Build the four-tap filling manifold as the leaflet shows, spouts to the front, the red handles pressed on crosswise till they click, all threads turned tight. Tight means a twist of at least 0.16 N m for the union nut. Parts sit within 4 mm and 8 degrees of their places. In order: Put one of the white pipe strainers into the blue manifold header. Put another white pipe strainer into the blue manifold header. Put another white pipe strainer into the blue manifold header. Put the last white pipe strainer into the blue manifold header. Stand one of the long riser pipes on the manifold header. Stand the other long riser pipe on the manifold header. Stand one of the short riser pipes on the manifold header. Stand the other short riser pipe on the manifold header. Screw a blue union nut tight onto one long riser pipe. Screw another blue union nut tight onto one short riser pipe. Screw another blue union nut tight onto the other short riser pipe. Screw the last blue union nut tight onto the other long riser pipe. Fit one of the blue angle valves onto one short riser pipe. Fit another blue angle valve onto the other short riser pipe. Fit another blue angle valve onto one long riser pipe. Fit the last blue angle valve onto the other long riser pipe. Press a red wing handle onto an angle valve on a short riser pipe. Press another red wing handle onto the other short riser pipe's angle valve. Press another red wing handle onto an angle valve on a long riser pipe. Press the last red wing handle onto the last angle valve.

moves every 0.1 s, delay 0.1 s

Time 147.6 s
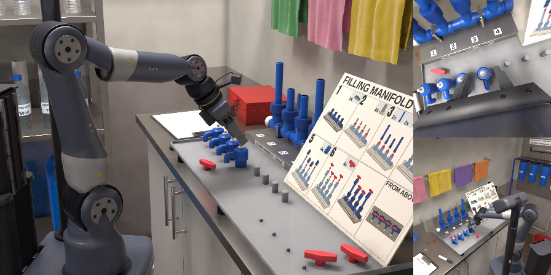C518 R522618597555581517530500405054e425548538

hold
hold
R501506500
R503516501500499500500
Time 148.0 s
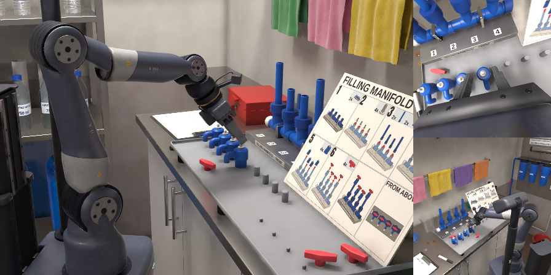C518 R522619597555581517530500405047e425548538

R505523501
R505523501
R504519500
R502513500
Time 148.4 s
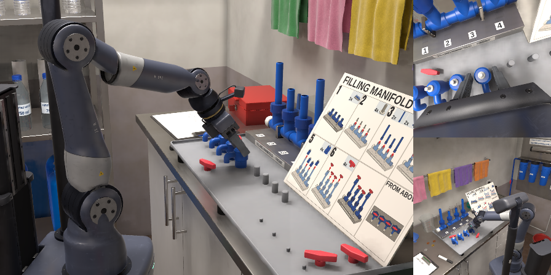C518 R525628598555582518531500405047e429548542

R501507500
hold
R500500499
hold
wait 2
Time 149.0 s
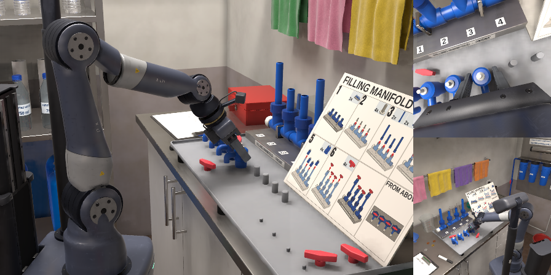C518 R525631598555581518531500405047e431548542

hold
R500500500
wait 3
R500499500500500500460
R500499500500500500460
R500500499500500500460
R500500499500500500490
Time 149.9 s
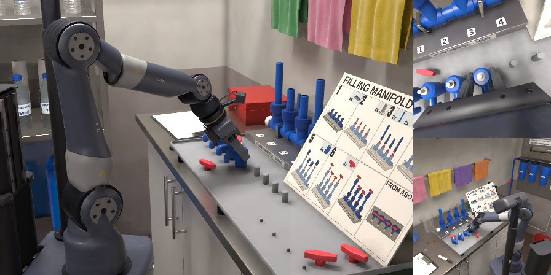C518 R525630598555581518531500405037e431548543

R500500499500500500490
R500500499500500500490
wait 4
R500498499
R500492499e501493501
R500484500e501484501
R500477500e500479500
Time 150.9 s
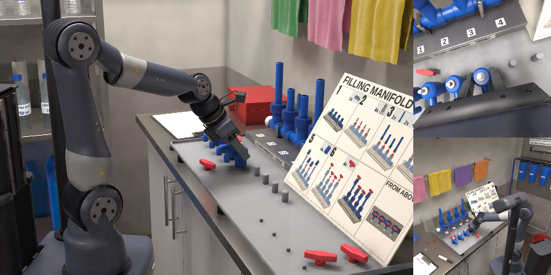C518 R525628598555582517531500405036e431544542

R500473499e498479499
R500473499e498479499
R500478499e500479500
R500480499e501479501
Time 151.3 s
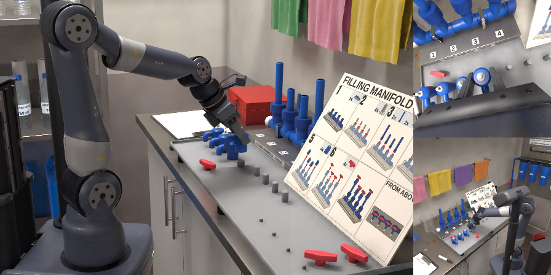C518 R525617598555582518531500405036e430535542

R500480499e501479501
R500479499e500479500
R500479499e501479501
R500485499e502479502
